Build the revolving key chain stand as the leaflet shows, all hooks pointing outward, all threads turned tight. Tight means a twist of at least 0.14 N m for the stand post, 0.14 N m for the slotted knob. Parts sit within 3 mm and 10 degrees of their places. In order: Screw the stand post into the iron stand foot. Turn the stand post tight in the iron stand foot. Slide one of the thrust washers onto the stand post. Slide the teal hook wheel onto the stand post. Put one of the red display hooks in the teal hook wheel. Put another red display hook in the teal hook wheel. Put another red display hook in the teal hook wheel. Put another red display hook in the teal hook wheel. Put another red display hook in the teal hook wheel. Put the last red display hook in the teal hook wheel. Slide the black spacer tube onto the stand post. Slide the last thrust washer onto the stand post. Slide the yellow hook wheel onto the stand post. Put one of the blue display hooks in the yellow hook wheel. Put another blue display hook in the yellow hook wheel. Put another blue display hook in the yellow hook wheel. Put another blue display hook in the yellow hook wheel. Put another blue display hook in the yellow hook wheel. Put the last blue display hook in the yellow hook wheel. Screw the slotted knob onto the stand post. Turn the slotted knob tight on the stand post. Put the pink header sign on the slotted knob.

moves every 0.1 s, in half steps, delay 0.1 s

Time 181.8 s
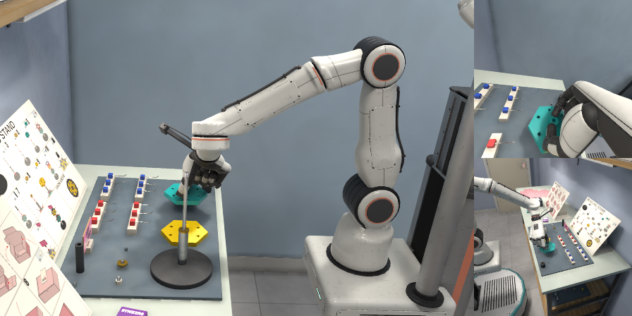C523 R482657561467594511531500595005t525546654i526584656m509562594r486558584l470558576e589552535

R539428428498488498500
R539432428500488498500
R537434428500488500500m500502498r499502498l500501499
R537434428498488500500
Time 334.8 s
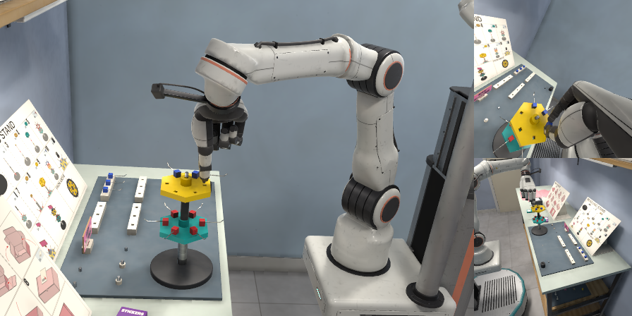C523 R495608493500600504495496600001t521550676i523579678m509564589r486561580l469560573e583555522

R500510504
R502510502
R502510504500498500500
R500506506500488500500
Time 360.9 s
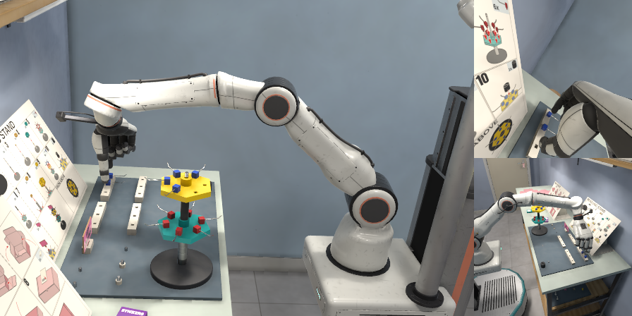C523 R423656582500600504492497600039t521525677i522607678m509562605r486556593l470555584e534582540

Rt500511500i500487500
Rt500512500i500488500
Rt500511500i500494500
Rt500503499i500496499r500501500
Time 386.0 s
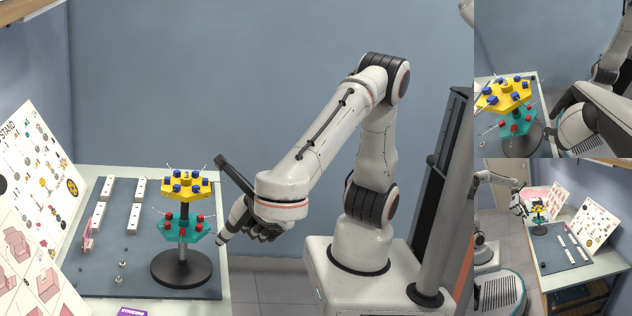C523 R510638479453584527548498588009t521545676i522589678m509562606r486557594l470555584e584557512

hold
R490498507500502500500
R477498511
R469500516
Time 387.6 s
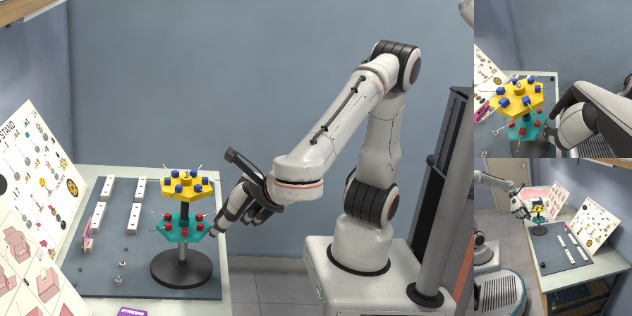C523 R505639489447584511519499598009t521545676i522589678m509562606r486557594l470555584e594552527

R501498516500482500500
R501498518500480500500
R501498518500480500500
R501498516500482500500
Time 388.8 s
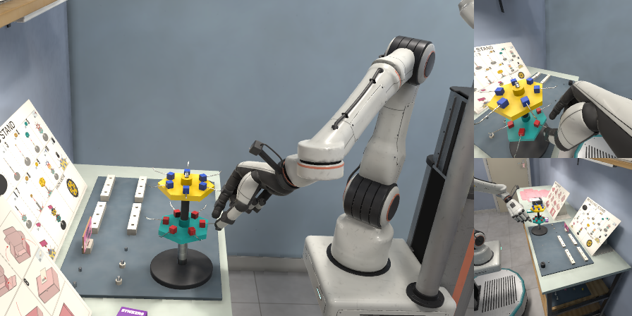C523 R505638496447584491482499598009t521545676i522589678m509562606r486557594l470555584e609553547

R532500498500510500500
R534500498500510500500
R532500500500506498500
R518498503
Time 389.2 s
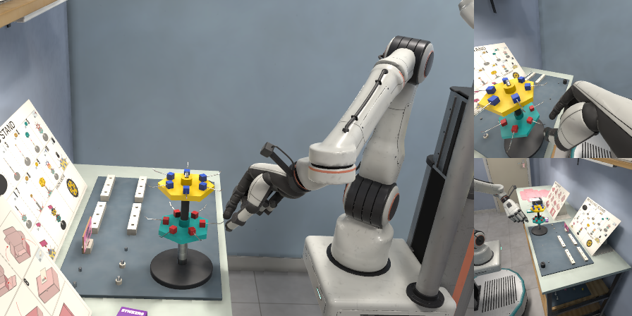C523 R512638496446584494487498599009t521545676i522589678m509562606r486557594l470555584e609553548

R506498502
hold
hold
hold
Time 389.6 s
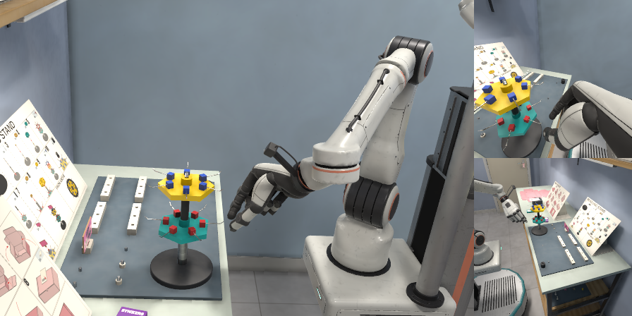C523 R514638496446584495488499599009t521545676i522589678m509562606r486557594l470555584e609553549

R500500502
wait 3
R502492508500496498500
R505482516500490492500
R508462529503482484500
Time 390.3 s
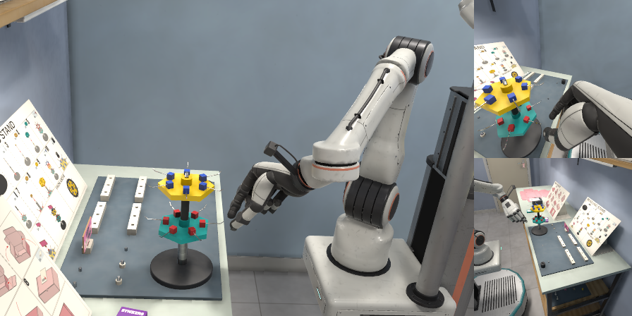C523 R514637497448585494486498599009t521545676i522589678m509562606r486557594l470555584e609553550

R508444539505472476500
R493430542508466472500
R480424539512462471500
R466426530514462471500
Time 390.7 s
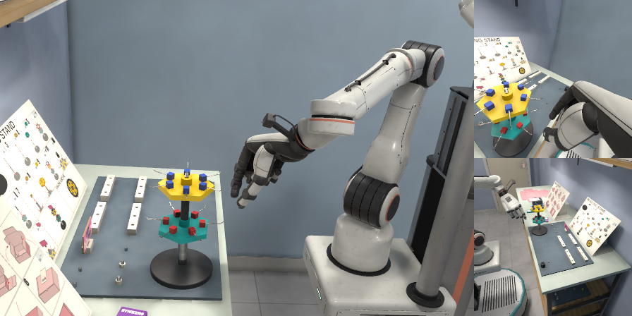C523 R515625504466593488464499593009t521545676i522589678m509562606r486557594l470555584e620557559

R457436519514466475500
R463458510511476485500
R474474504508486493500
R488488501
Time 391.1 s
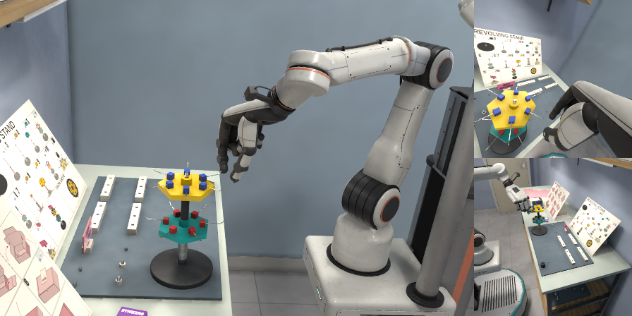C523 R508614508485598491444500583009t521545676i522589678m509562606r486557594l470555584e622556554

hold
R500500500500500502500
hold
R500500500
R492500494
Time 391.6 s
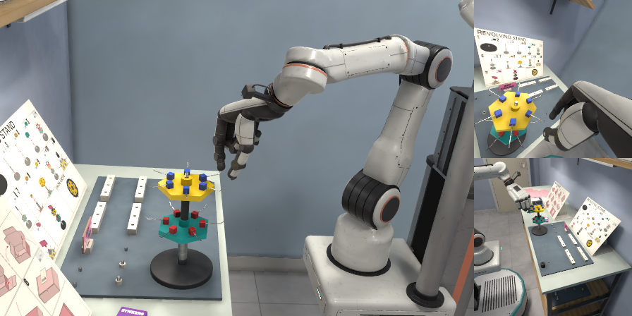C523 R507613508485599492443499582009t521545676i522589678m509562606r486557594l470555584e621555552

R483500485
R475500478
R473500478500502500500
R481500481500508500500
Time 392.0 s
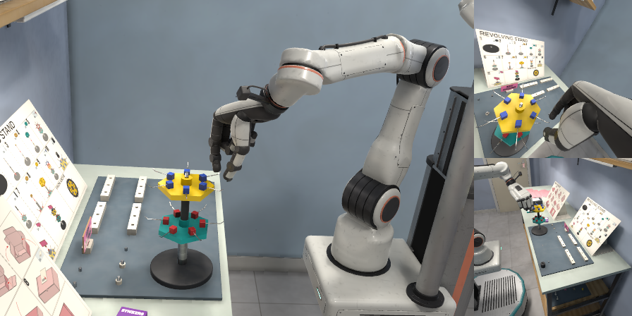C523 R504613505485599492443498582009t521545676i522589678m509562606r486557594l470555584e618554550

R495500486500516500500
R505498488500518500500
R507498490498518500500
R507500490500520500500
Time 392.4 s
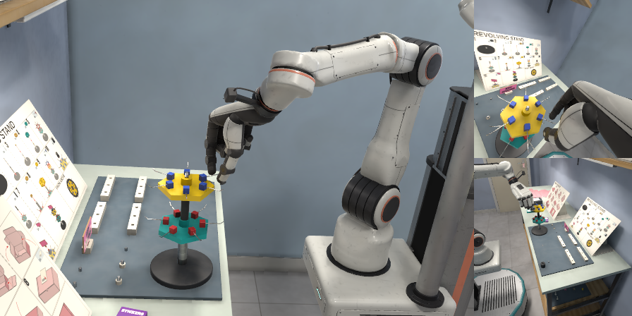C523 R502613501485599493452498588009t521545676i522589678m509562606r486557594l470555584e612553546

R507500488500520500500
R505500488500518500500
R505500490500518500500
R505500490500520498500
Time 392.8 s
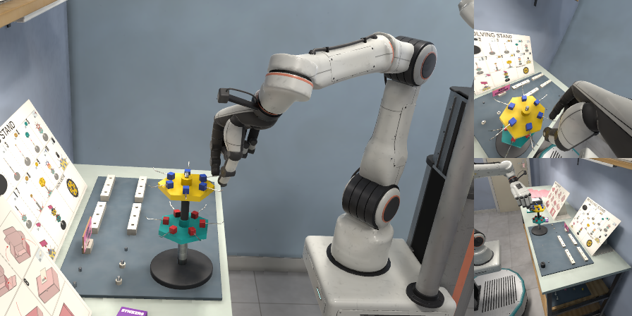C523 R503613499483598495465498594009t521545676i522589678m509562606r486557594l470555584e607552542

R503500488500520498500
R503500488500518500500
R503500488500518500500
R503500490500520500500
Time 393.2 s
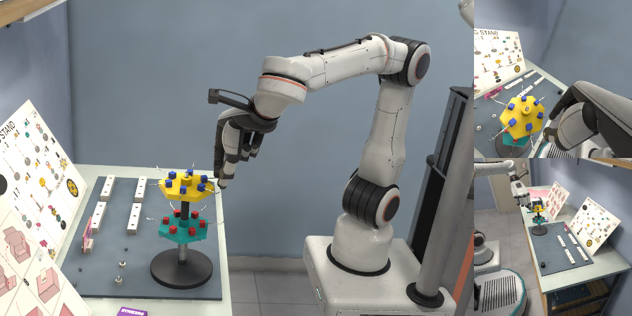C523 R504613496483599498479498598009t521545676i522589678m509562606r486557594l470555584e602552537

R503500488500520498500
R503500488500518500500
R501500490500516500500
R500500492498514500500
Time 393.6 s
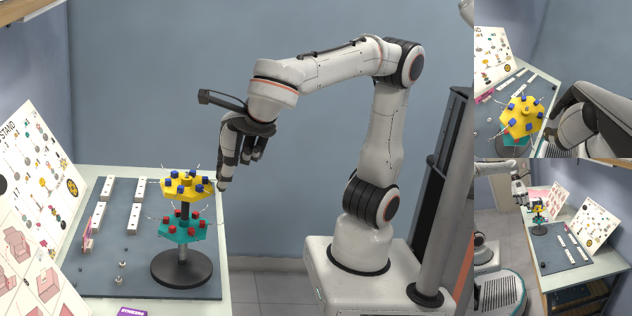C523 R504613494483599501492498600009t521545676i522589678m509562606r486557594l470555584e597552532

R500500492498514498500
R500498492500516498500
R500500492500514500500
R504500494500510500500
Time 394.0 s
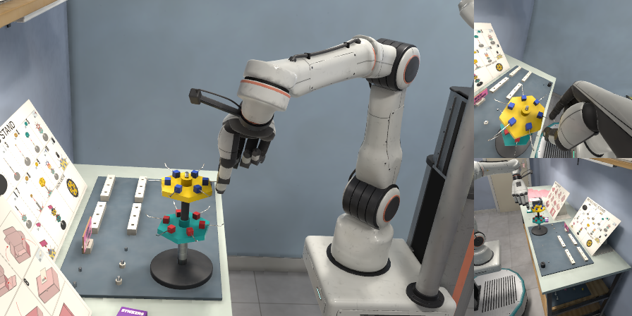C523 R504613491483599503505498600009t521545676i522589678m509562606r486557594l470555584e593552528

R512498499
R522498505500496500500
R531498510500490500500
R536498508500490500500
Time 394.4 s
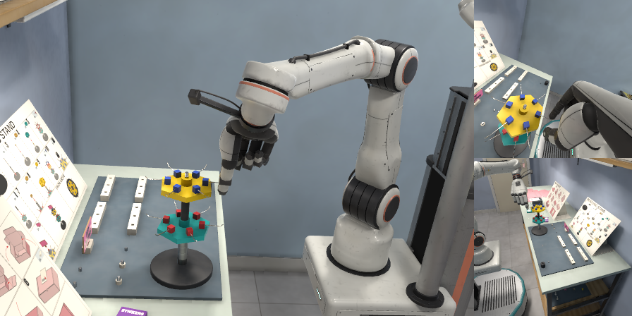C523 R507613491483599503508498600009t521545676i522589678m509562606r486557594l470555584e593552528

R534498504500494500500
R520500503
R508500502
hold
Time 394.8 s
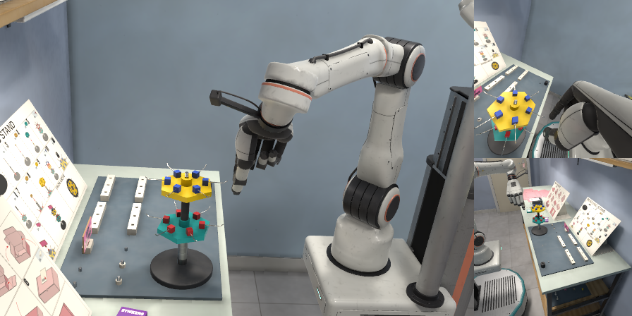C523 R513613492483598503503498600009t521545676i522589678m509562606r486557594l470555584e598552533

hold
R508510498500500504500
R518526493499502512500
R529554488501506524500
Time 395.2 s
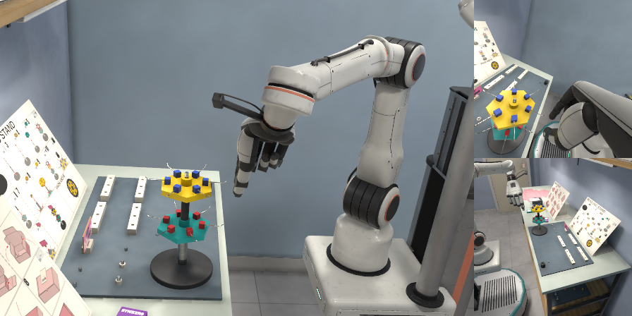C523 R514615491481598503504498600009t521545676i522589678m509562606r486557594l470555584e598552533

R531578486502508534500
R513592491504510540500
R490588497502510540500
R480564503500508528500
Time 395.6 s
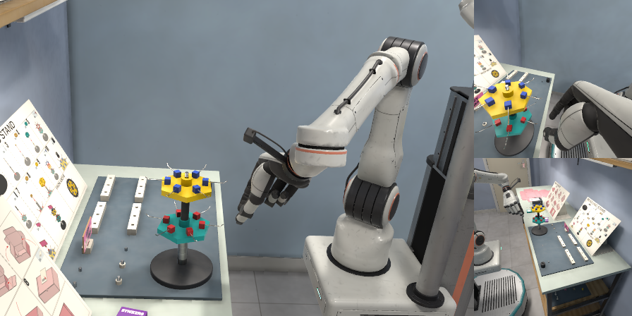C523 R517632488456589507511497599009t521545676i522589678m509562606r486557594l470555584e600552535

R482536505501504514500
R490514503500502504500
hold
R500498504
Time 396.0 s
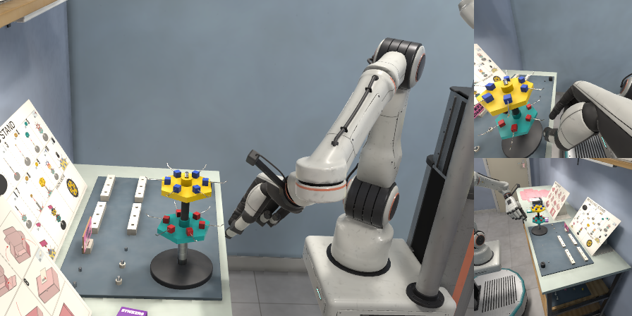C523 R513639489447584509514498599009t521545676i522589678m509562606r486557594l470555584e598552532

hold
R500500502
hold
R494500502
R482498501
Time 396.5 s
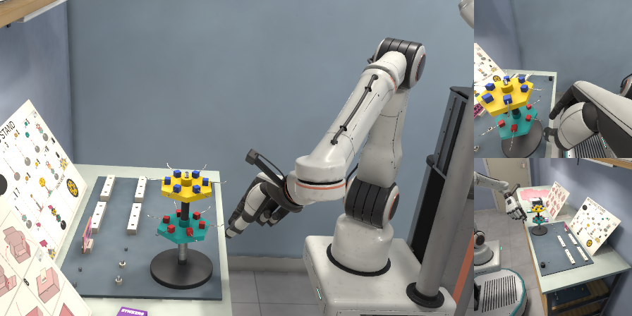C523 R513639489447584509514498599009t521545676i522589678m509562606r486557594l470555584e598552532

R470498504
R465500508
R471500510500494502500
R485498513500486502500
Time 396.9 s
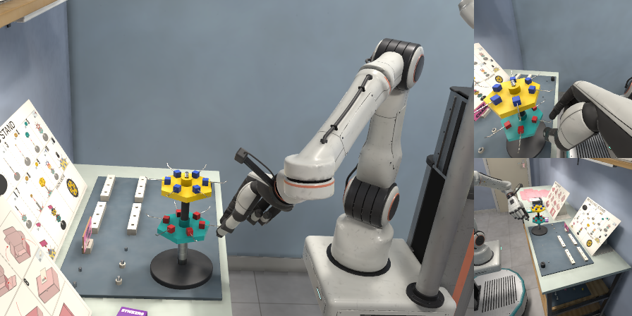C523 R507639489447585509514498599009t521545676i522589678m509562606r486557594l470555584e596552530

R497498518500482502500
R503498518500480500500
R503498518500480500500
R501498518500480500500
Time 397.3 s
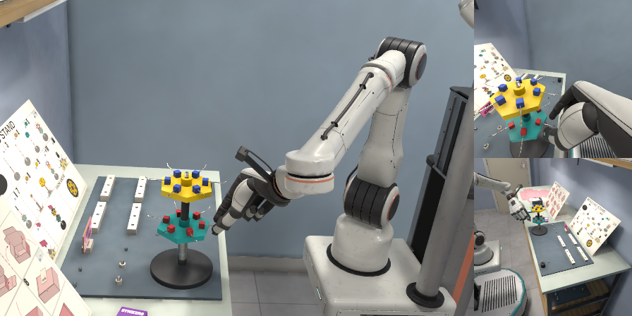C523 R505639492446584503502498600009t521545676i522589678m509562606r486557594l470555584e600552535

R499498516500480500500
R499498516500480500500
R499500518500482500500
R499500516498484500500
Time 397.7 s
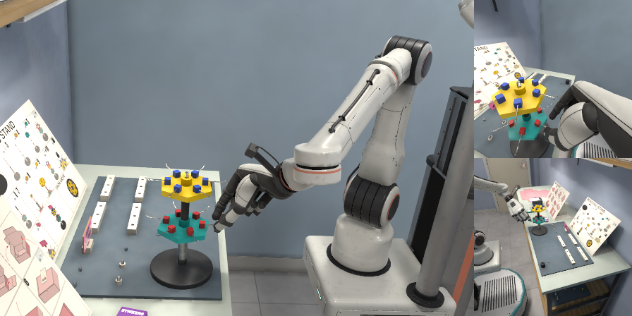C523 R505639495447584494487498599009t521545676i522589678m509562606r486557594l470555584e606552544

R497498514498484502500
R497498514500484502500
R501498512502488500500
R507498508500494500500
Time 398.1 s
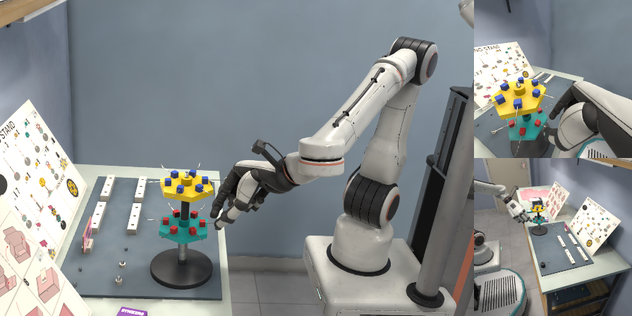C523 R505639497447584487474499597009t521545676i522589678m509562606r486557594l470555584e612553551

R518500505500502500500
R528500502500508500500
R534498500500510500500
R534498502500508500500
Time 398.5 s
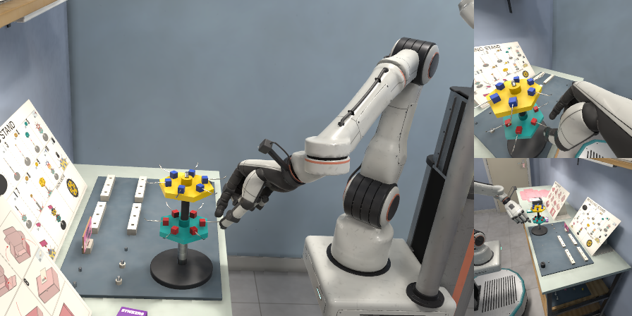C523 R507639498448584487473499596009t521545676i522589678m509562606r486557594l470555584e614554554

R526500504
hold
hold
hold
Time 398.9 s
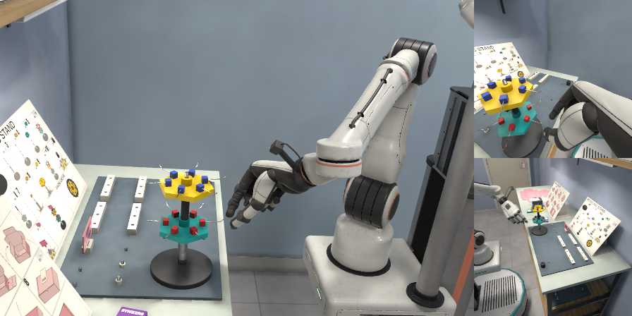C523 R513638499447584489477498597009t521545676i522589678m509562606r486557594l470555584e614555556

R498486504500500494500
R496468506503498486500
R490442507505492476500
R483420509510490467500
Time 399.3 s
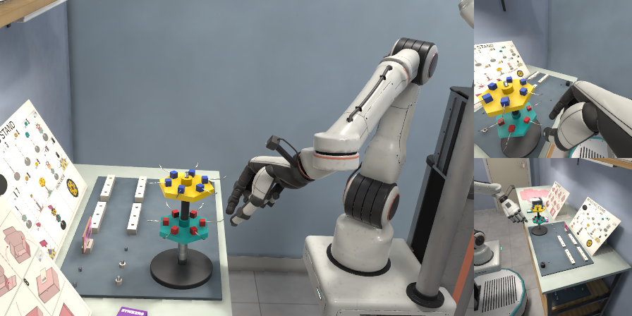C523 R513636499451587489477499597009t521545676i522589678m509562606r486557594l470555584e614555556

R481410511512488463500
R483414509512488465500
R488436507510492473500
R492462503507496484500
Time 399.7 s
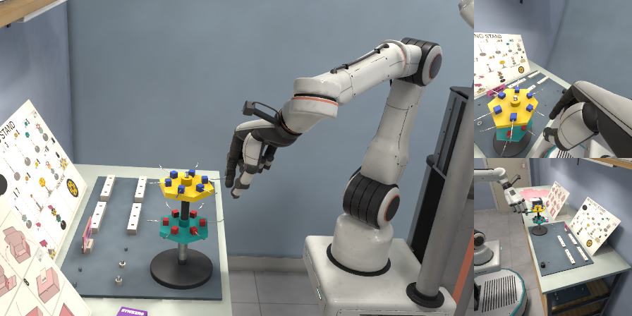C523 R511618501476597493468499595009t521545676i522589678m509562606r486557594l470555584e614554550

R496482502504498494500
R498494502
R500500502500500500500
hold
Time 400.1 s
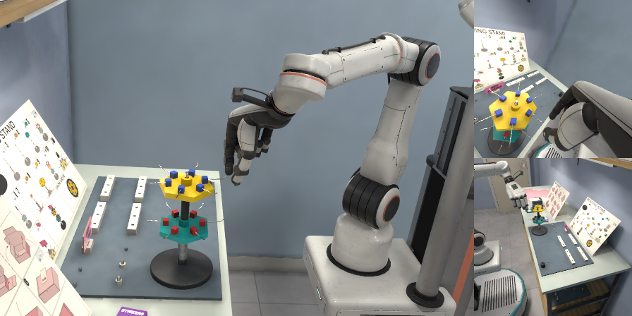C523 R510613502484599496466498594009t521545676i522589678m509562606r486557594l470555584e612553547

hold
R488500495
R477500491
R469500486500502500500
R469498486500504500500
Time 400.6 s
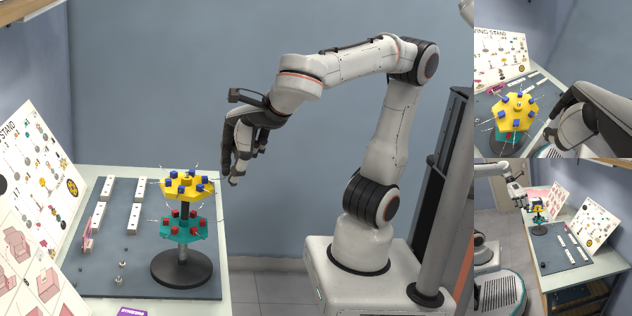C523 R508613501484599496466498594009t521545676i522589678m509562606r486557594l470555584e610552545

R479500487500510500500
R495500488500516502500
R503498488500518502500
R505498488500518500500
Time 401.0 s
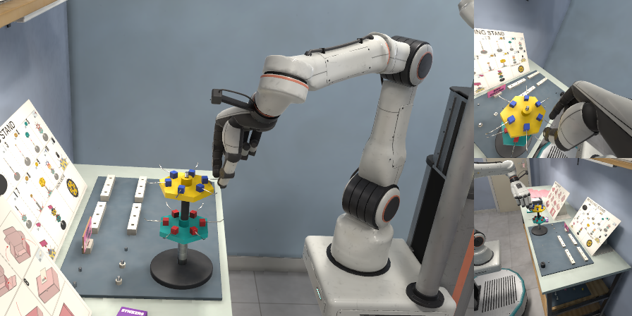C523 R503613498484599497471498596009t521545676i522589678m509562606r486557594l470555584e604552539

R503500488500520500500
R503500488500520500500
R503500488500520500500
R501500488500520500500
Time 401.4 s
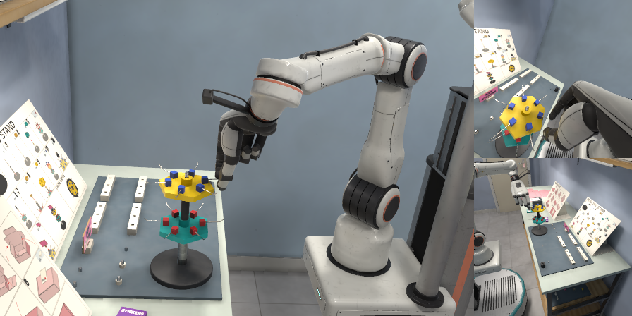C523 R504613495483599500488498599009t521545676i522589678m509562606r486557594l470555584e599552534

R501500490498518500500
R501500490498516498500
R500498492500516500500
R500500492500516500500
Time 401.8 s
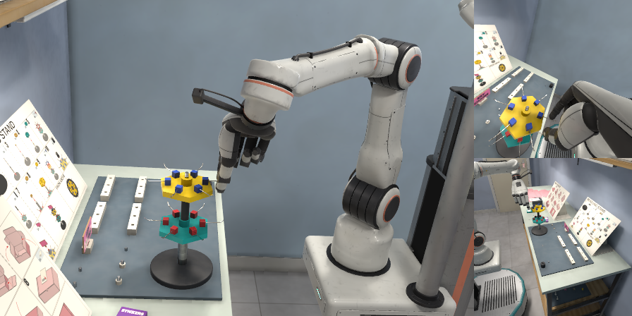C523 R504613492483598502500498600009t521545676i522589678m509562606r486557594l470555584e594552530

R504500494500510500500
R510500499
R524498505500496500500
R534498508500490500500
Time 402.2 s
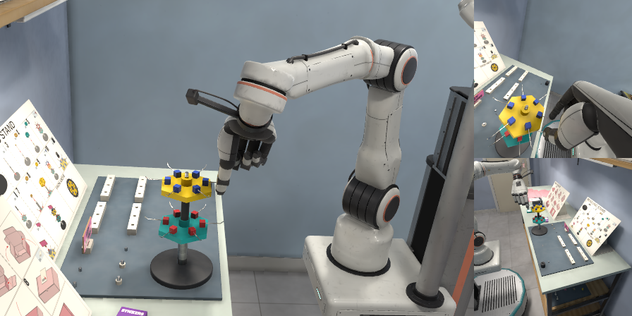C523 R505613490483599503509498600009t521545676i522589678m509562606r486557594l470555584e592553527

R536498508500490500500
R532498506
R520498503498498498500
hold
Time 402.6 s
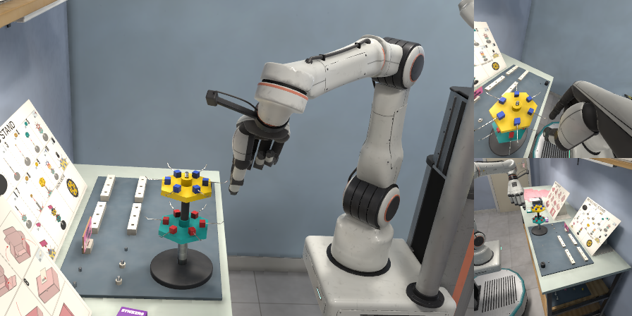C523 R512613492482598503504498600009t521545676i522589678m509562606r486557594l470555584e597552533

hold
hold
R505500508
R513500517
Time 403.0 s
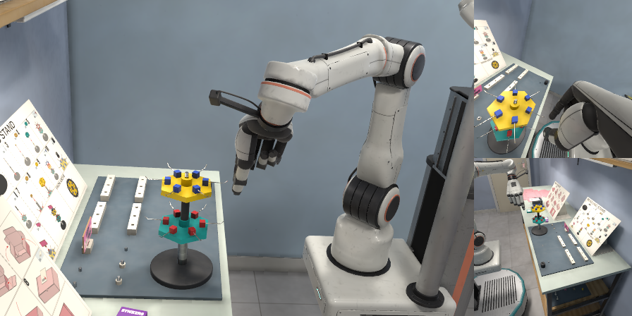C523 R513613491483599502503499600009t521545676i522589678m509562606r486557594l470555584e598552533

R522498527
R528498534
R524498530
R515498519502500500500
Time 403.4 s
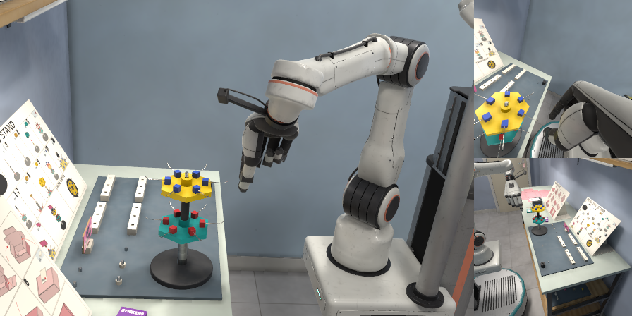C523 R517613496483599502503499600009t521545676i522589678m509562606r486557594l470555584e602552538

R507500508
hold
hold
R500500502
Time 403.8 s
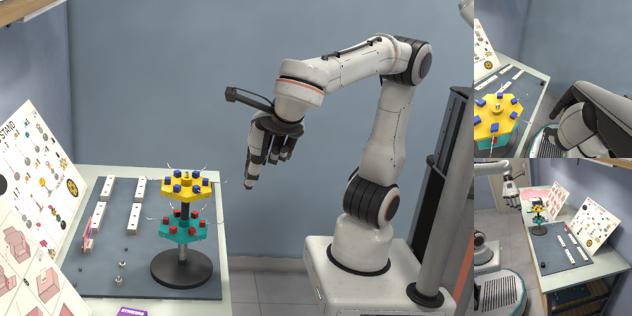C523 R519613499483599502503498600009t521545676i522589678m509562606r486557594l470555584e604552540

hold
Rt500494502i500508503m499500506
Rt500476504i501527504m498502527
Rt500459502i505543502m497531558
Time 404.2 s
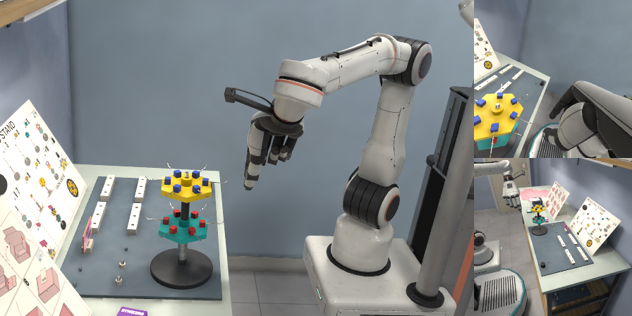C523 R519613499483599503503498600011t521543677i522590679m509562607r486557594l470555584e604552540

Rt501453498i508540499m497576563
Rt501463495i505530496m500574542
Rt500478496i507518496m503554514
Rm503524500
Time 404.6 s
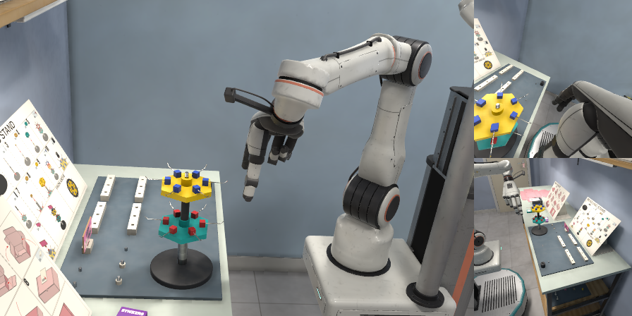C523 R519613499483599503503498600126t522490677i529641679m506633678r486557594l470555584e604552540

hold
hold
R497504514500498500500t500507502i500497501m500497500
R494510528500496498500t500512501i500492500m500490500
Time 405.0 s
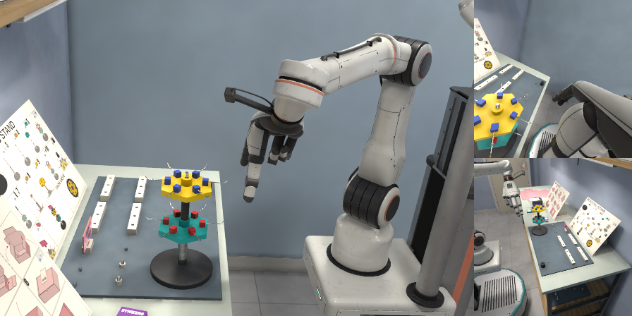C523 R519613499483599503503498600136t521485675i533648677m509649678r486557594l470555584e604552540

R491518546498494498500t500515501i500488500m500487500
R486524557498492498500t500511500i500490500m500488500
R484526565500490498500t500510500i500489500m500487500
R484526565502490498500t500512500i500487500m500488500
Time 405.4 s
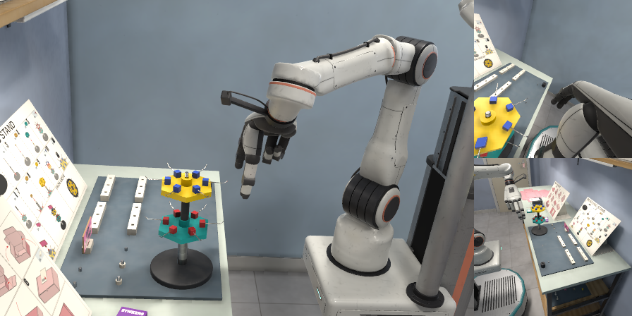C523 R517618509485599501498499600113t521501677i533635678m509635678r486557594l470555584e609552544

R484526565502490498500t500512500i500489500m500488500
R484528565502490498500t500511500i501489500m500488500
R484528565502492498500t500510500i501488500m500488500
R484528567502492498500t500509500i500488500m500488500
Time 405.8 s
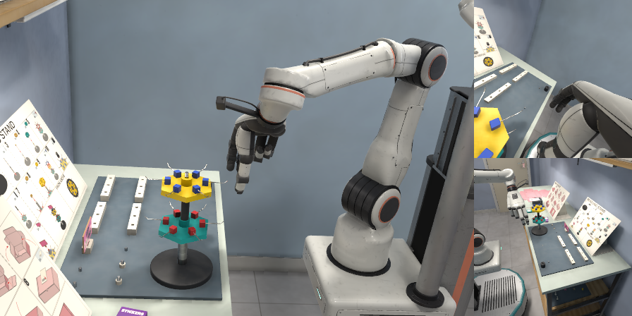C523 R514623521487599500491499600087t521513677i533622678m509621678r486557594l470555584e615553546

R484526567502490498500t500509500i500488500m500488500
R486526565502490498500t500509500i500489500m500490500
R486528565502490498500t500509500i500495500m500495500
R484528565502490498500t500503500i500496500m500497500
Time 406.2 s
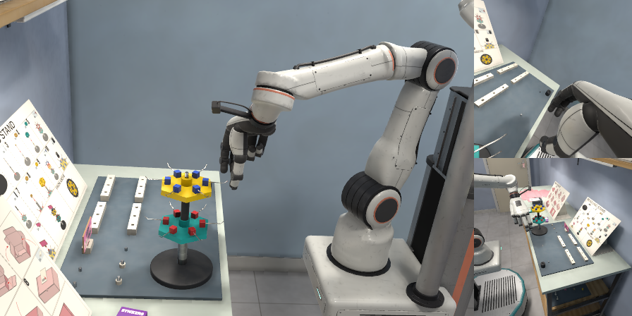C523 R510630536491600499483499598057t521526677i534604678m509604678r486557594l470555584e621554546

R484528565502492498500t500503500i500499500
R484526565504492498500i500497500m500498500r500500499
R484528565504490498500i500499500m501500500r501500500
R484528565502490500500
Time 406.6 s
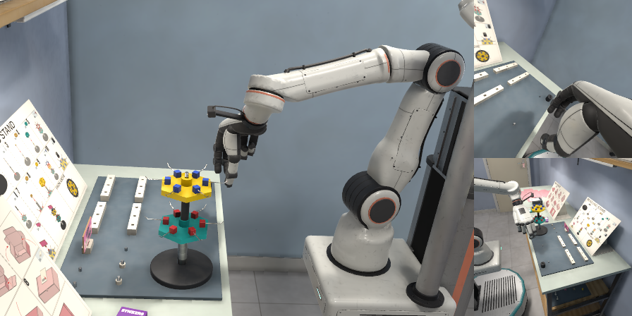C523 R507636549493600499476500597052t521529677i534602678m509603678r486557594l470555584e624555542

R484526565502490500500i500501500
R484528565504492498500r499500500
R484528563504492498500r499500500
R484528565504490498500
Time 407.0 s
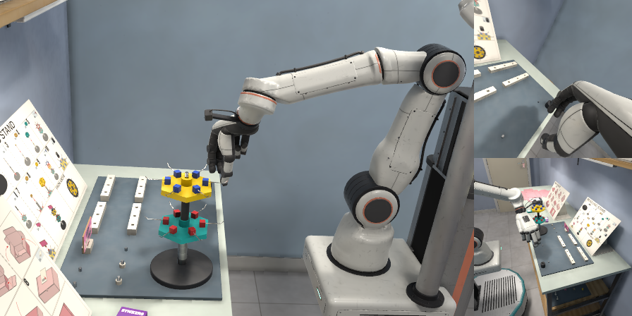C523 R503643564496600499468500595051t521530677i534602678m509603678r486557594l470555584e623554538

R486526565504490500500
R484528565504490500500
R484528565504492498500
R484528565504492498500
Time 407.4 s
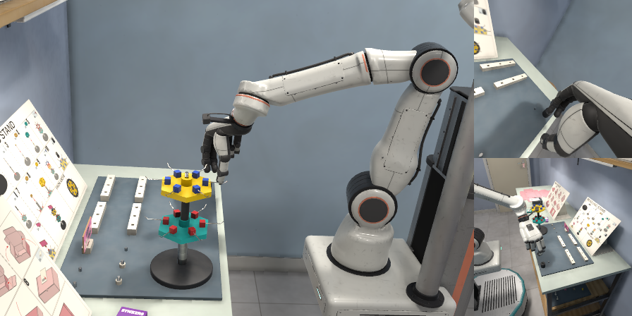C523 R500649578498600499461500592051t521530677i534602678m509603678r486557594l470555584e617553534

R484528563504490498500
R486526561504490498500
R489520549504494500500
R492512534504496500500
